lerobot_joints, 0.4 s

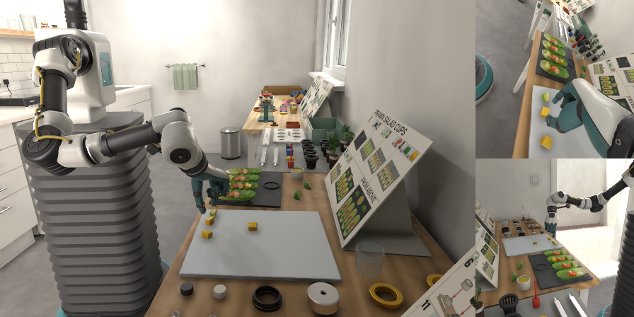R joints 15 47 93 78 -83 -55, 450 -395 65, 0 0 -100, 52 86 0, 17, tips 15 25 124, 15 69 126, 6 44 74, -10 40 66, -21 39 59. Torso joints 347. Base. Camera 532 -1114 434, 0 95 -32, 100 -1 -2
{"j1.pos": 15.0, "j2.pos": 47.3, "j3.pos": 92.6, "j4.pos": 78.2, "j5.pos": -83.2, "j6.pos": -54.7, "grip.pos": 17, "thumb_x.pos": 15.2, "thumb_y.pos": 24.9, "thumb_z.pos": 124.2, "index_x.pos": 14.8, "index_y.pos": 69.2, "index_z.pos": 125.5, "middle_x.pos": 6.3, "middle_y.pos": 43.8, "middle_z.pos": 74.4, "ring_x.pos": -9.8, "ring_y.pos": 40.5, "ring_z.pos": 65.7, "little_x.pos": -21.4, "little_y.pos": 39.1, "little_z.pos": 59.4, "t1.pos": 346.7, "forward.pos": 0.0, "left.pos": 0.0, "turn_left.pos": 0.0}

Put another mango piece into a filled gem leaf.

{"j1.pos": 14.7, "j2.pos": 44.2, "j3.pos": 89.2, "j4.pos": 75.6, "j5.pos": -82.2, "j6.pos": -58.2, "grip.pos": 19, "thumb_x.pos": 15.2, "thumb_y.pos": 24.3, "thumb_z.pos": 124.2, "index_x.pos": 14.8, "index_y.pos": 70.2, "index_z.pos": 125.5, "middle_x.pos": 6.0, "middle_y.pos": 43.1, "middle_z.pos": 74.4, "ring_x.pos": -9.9, "ring_y.pos": 40.4, "ring_z.pos": 66.3, "little_x.pos": -21.2, "little_y.pos": 39.1, "little_z.pos": 59.5, "t1.pos": 346.7, "forward.pos": 0.0, "left.pos": 0.0, "turn_left.pos": 0.0}
